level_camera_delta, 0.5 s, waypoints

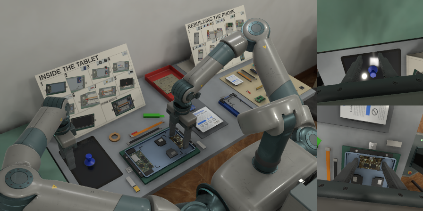R 114 997 913, 1 100 0, 59 0 -80, 76. L -303 953 756, 0 100 -1, -59 0 81, 50. Camera 1022, 2 66 75, 100 -3 0

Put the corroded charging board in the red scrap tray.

R500496500500500500481 L500500500500500500500
